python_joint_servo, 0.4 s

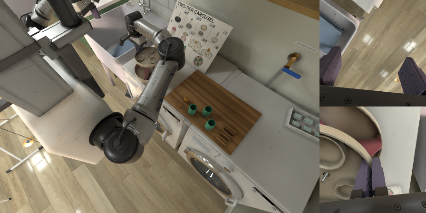R joints 98 -11 -98 69 -79 85 -97, 497 173 167, 0 -1 -100, 9 100 -1, 4. L joints 70 75 -36 121 109 -111 -20, 375 377 319, 7 -19 -98, -94 -34 0, 94. Torso joints 476. Base. Camera 37 -388 770, 35 31 -88, 64 -77 -2
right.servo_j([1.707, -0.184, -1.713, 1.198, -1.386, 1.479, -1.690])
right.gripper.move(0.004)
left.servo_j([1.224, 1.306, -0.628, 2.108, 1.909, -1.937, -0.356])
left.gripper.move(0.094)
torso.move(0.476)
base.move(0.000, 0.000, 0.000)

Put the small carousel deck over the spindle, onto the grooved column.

right.servo_j([1.715, -0.180, -1.704, 1.203, -1.380, 1.484, -1.689])
right.gripper.move(0.000)
